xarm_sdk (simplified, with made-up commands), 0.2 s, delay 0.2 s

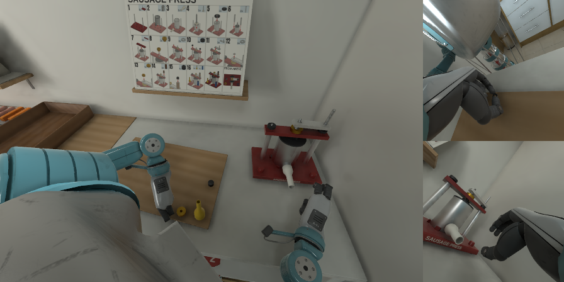R 518 53 84, 81 24 -54, 56 -1 83, 40, tips 15 19 124, 21 74 125, 4 74 125. L 177 346 19, 0 0 -100, 32 95 0, 3, tips 18 -33 106, 19 -59 108, 6 -44 68. Base. Head 47 42. Camera 110 61 553, 50 54 -67, 74 -68 0
right.set_servo_cartesian([517.8, 53.4, 84.1, 123.1, -8.2, 101.1])
right.set_gripper_position(353)
right.move_thumb(15.4, 19.3, 124.0)
right.move_index(21.2, 74.4, 125.0)
right.move_middle(4.0, 73.9, 124.9)
left.set_servo_cartesian([176.6, 346.2, 18.8, -179.8, 0.1, 161.2])
left.set_gripper_position(26)
left.move_thumb(18.2, -33.4, 106.1)
left.move_index(18.7, -58.9, 108.1)
left.move_middle(6.5, -43.7, 67.6)
base.move(0.0, 0.0, 0.0)
head.move(47.4, 42.4)

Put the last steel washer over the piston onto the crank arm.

right.set_servo_cartesian([517.9, 53.6, 84.2, 123.1, -8.2, 101.1])
right.set_gripper_position(356)
right.move_thumb(15.5, 19.0, 124.0)
right.move_middle(4.0, 74.1, 125.0)
left.set_servo_cartesian([190.7, 346.8, 29.6, -179.8, 0.1, 162.7])
left.set_gripper_position(0)
left.move_thumb(17.3, -36.4, 105.0)
left.move_index(19.3, -54.9, 106.2)
left.move_middle(6.5, -44.7, 64.5)
